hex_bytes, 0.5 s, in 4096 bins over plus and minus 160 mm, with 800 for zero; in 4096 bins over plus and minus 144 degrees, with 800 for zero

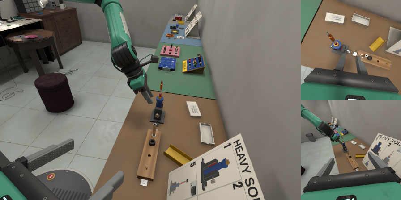R -90 248 144, 51 30 81, 85 -5 -52, 110. L 19 396 530, 48 87 -1, -2 0 -100, 34. Camera 564, 3 61 79, 100 -5 0

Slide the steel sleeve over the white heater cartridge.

801801802800800800000664B1A9EF7D17FD85CB12
